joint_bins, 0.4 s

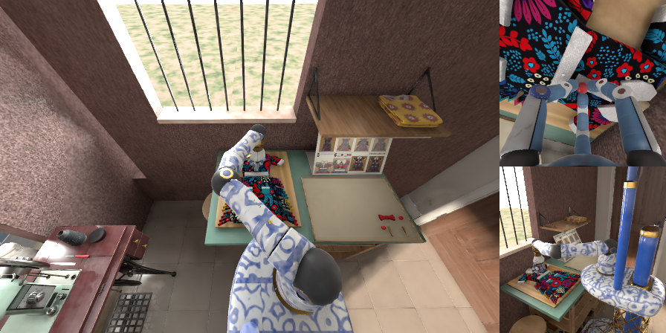R joints -48 89 -81 76 86 81 -28, 613 113 75, 0 -1 -100, 100 1 0, 15, tips 0 -17 146, 13 8 146, -13 7 146. Torso joints 590. Base. Head 0 52. Camera 16 151 827, 62 0 -78, 0 -100 0

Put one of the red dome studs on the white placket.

128 129 129 127 128 127 128 0 128 128 128 128 128 128 128 128 128 128 128 128 128 128 128
